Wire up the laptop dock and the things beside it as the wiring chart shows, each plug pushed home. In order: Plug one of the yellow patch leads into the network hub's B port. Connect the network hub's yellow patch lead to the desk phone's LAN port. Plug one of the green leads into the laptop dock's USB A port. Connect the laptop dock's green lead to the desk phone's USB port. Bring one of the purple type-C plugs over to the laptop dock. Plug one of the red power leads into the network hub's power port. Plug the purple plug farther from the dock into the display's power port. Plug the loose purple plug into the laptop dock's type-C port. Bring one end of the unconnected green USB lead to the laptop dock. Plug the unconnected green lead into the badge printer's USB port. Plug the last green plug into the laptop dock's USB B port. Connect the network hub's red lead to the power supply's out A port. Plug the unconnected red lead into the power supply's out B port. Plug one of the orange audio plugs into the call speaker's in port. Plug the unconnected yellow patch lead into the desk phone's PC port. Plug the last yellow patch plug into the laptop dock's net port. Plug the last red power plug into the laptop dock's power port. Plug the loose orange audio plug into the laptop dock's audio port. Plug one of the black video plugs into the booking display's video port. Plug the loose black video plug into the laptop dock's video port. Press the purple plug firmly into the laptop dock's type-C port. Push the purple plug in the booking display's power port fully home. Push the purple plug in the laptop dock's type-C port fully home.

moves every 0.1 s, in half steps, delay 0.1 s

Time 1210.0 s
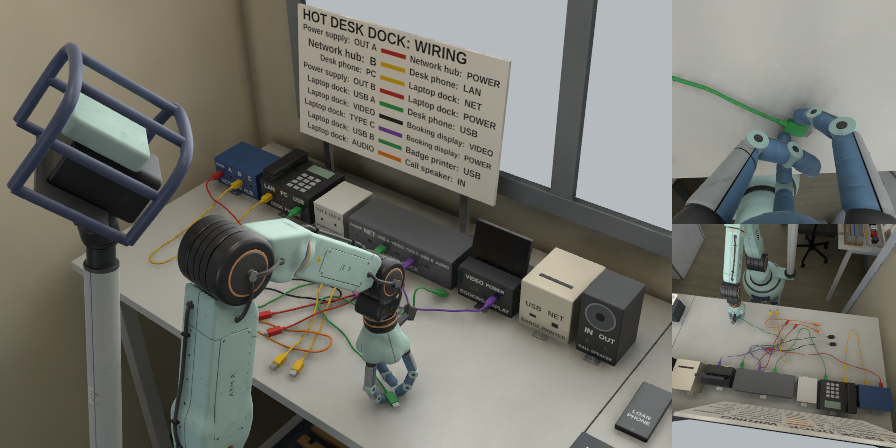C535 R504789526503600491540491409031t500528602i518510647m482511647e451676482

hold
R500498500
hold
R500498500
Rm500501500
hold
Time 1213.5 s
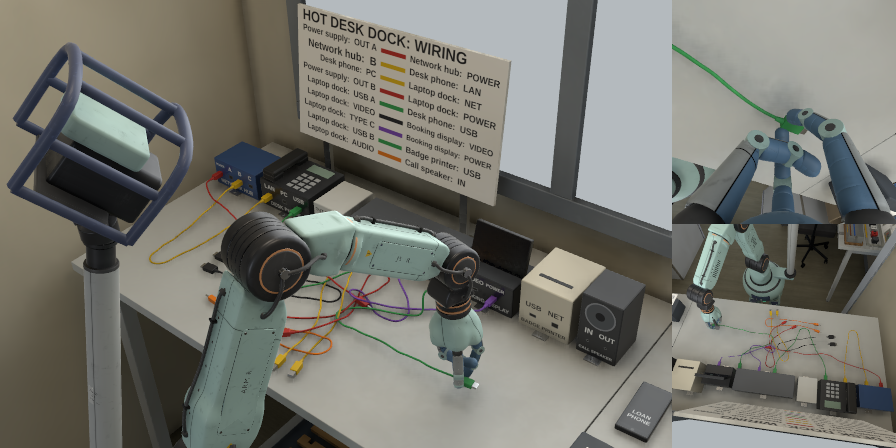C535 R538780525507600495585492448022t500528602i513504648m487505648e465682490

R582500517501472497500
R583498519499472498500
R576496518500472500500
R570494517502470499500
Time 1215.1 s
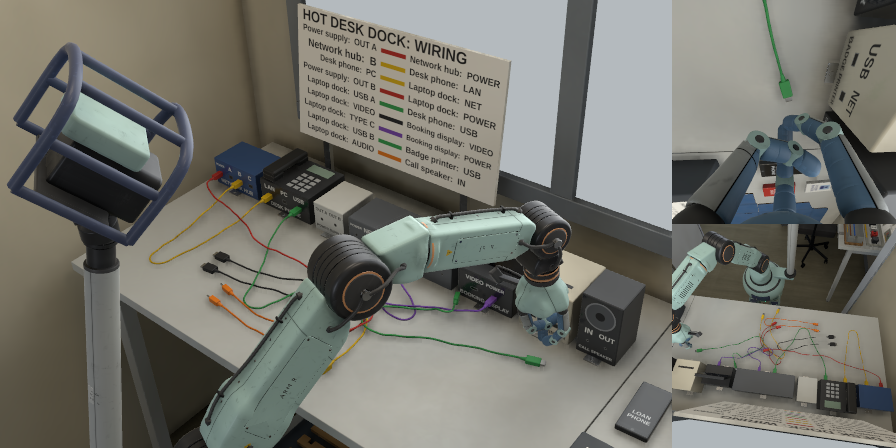C535 R575772537508600503591491540012t500528602i506504645m495505645e491701500

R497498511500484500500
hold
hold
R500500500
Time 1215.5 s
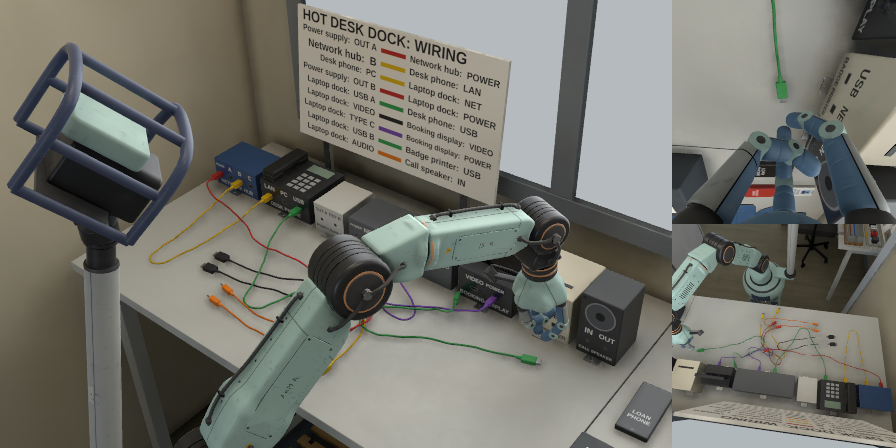C535 R574772540507600504586491550018t500528602i510506647m491505646e492701500

Ri508505500m491505500
hold
Rm493504500
hold
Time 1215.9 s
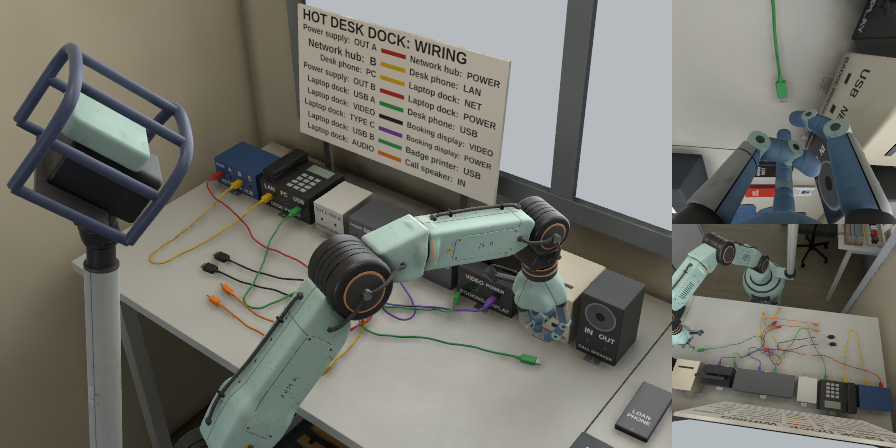C535 R574772540507600504586491550026t500528602i515509647m485509646e492701500

hold
hold
hold
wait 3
R498506501500508500500
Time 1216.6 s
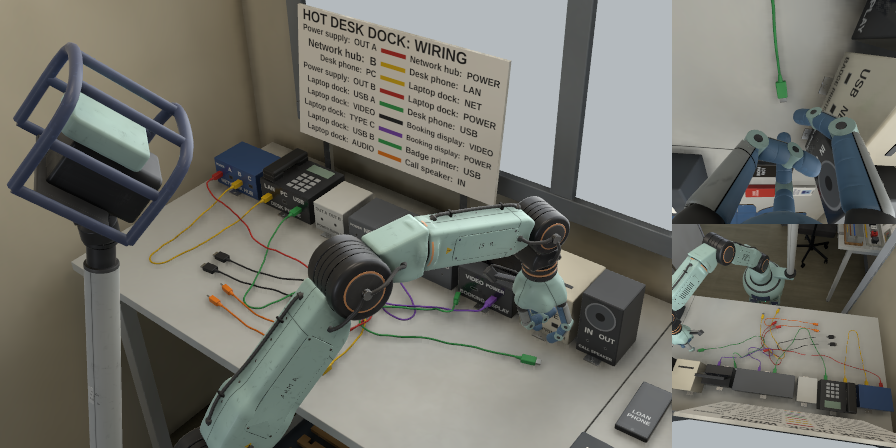C535 R574772540507600504586491550031t500528602i518511647m482510647e492701500

R496514505500522500500
R494520506500540500500
R494520506500556500500
R494520506500564500500
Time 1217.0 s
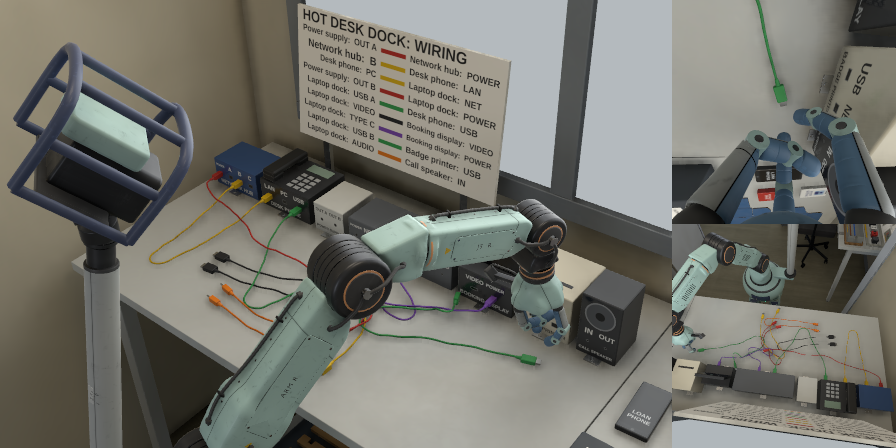C535 R573775541508600503593492535031t500528602i518511647m482510647e491701501

R494522506500568500500
R494520506502562499500
R494518506502550499500
R496516505500534500500
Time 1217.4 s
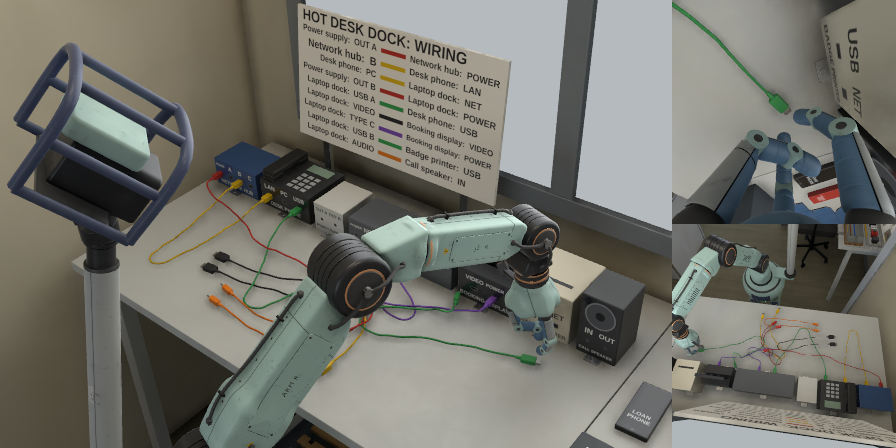C535 R572779542508600499599492487031t500528602i518511647m482510647e491702503

R496516505500518500500
hold
hold
hold
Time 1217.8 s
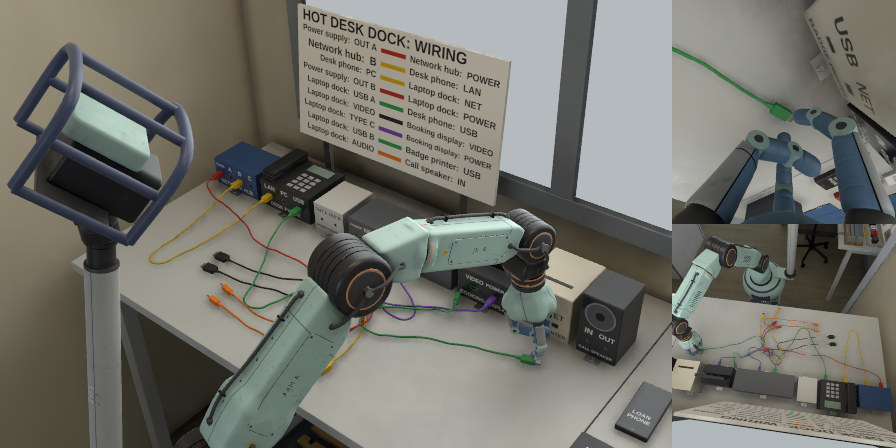C535 R571782543508600498595491470031t500528602i518511647m482510647e491703503

hold
hold
R497502499500502500500
R496506500500504500500
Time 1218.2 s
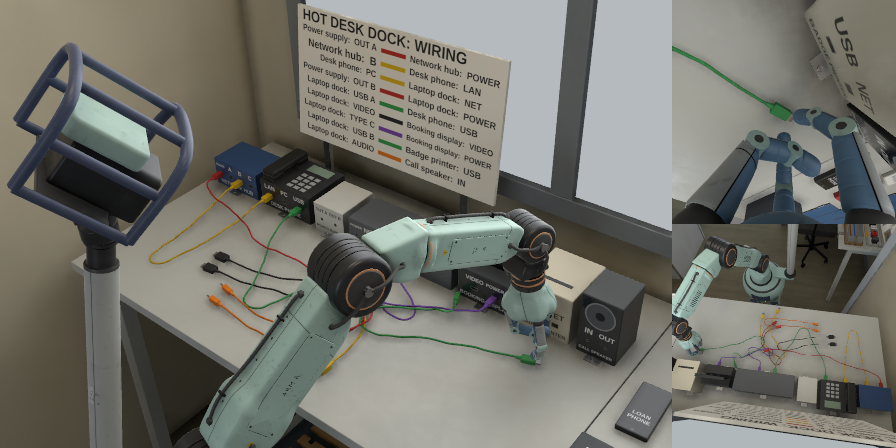C535 R571782542508600498595491470031t500528602i518511647m482510647e491703503

R493506504500504500500
R493506504500506500500
R492508502498506501500
R492508502498506501500
